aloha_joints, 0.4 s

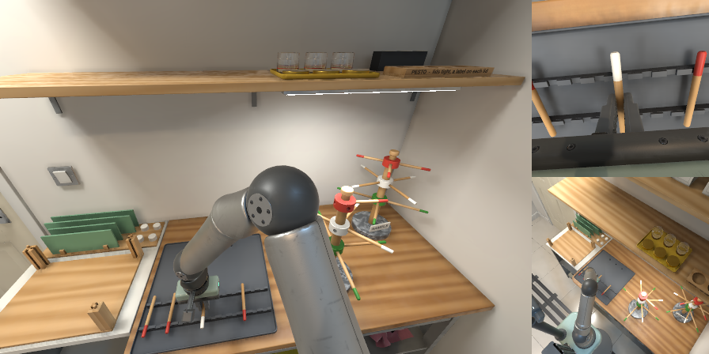R joints -15 32 26 117 -32 33 64, 419 268 46, 9 0 -100, 0 100 0, 9. Torso joints 548. Base. Head -9 30. Camera 21 137 724, 85 -13 -51, -15 -99 0
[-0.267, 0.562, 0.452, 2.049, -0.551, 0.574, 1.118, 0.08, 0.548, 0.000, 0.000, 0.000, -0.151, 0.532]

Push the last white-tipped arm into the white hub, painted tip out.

[-0.014, 0.344, 0.542, 2.181, -0.390, 0.634, 1.022, 0.00, 0.549, 0.000, 0.000, 0.000, -0.151, 0.532]
